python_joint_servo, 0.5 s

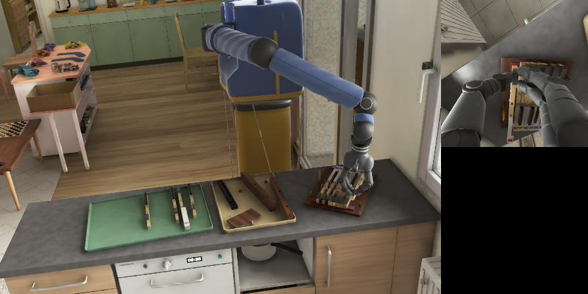R joints 98 -16 -124 57 -67 27 -76, 838 257 108, -4 -6 -100, -49 -87 7, 4, tips 0 -13 176, 15 14 177, -15 14 177. Torso joints 858. Base. Camera 2379 -223 1131, -89 -1 -45, 3 100 -8
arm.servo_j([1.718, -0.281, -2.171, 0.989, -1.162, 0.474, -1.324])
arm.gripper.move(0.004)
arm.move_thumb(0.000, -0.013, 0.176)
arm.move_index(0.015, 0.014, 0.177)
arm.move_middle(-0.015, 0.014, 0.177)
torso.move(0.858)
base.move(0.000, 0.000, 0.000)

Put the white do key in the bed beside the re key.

arm.servo_j([1.688, -0.285, -2.149, 0.989, -1.186, 0.391, -1.312])
arm.gripper.move(0.000)
arm.move_thumb(0.000, 0.013, 0.162)
arm.move_index(0.015, -0.009, 0.167)
arm.move_middle(-0.015, -0.009, 0.166)
